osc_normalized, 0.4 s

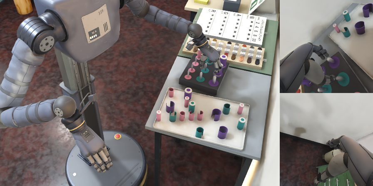R 405 -305 283, 0 0 -100, 100 0 0, 96, tips 15 -12 123, 21 106 124, 4 106 125, -13 107 122, -28 104 102. L 370 482 131, 1 -1 -100, -98 -19 -1, 57, tips 15 -11 125, 24 -83 125, 6 -83 125, -10 -40 63, -22 -40 57. Base. Camera 946 -647 1234, -48 50 -72, 74 67 -3

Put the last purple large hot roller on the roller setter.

[0.000, 0.000, 0.000, 0.000, 0.000, 0.000, -1.00, 0.000, 0.000, 0.000, 0.000, 0.000, 0.000, 0.000, 0.000, 0.000, 0.000, 0.000, 0.000, 0.000, 0.000, 0.000, -0.093, -0.520, -0.134, 0.000, 0.000, 0.000, -0.19, 0.000, 0.000, 0.000, 0.000, 0.000, 0.000, 0.000, 0.000, 0.000, 0.000, 0.001, 0.015, 0.000, 0.001, 0.006, 0.000, 0.000, 0.000]
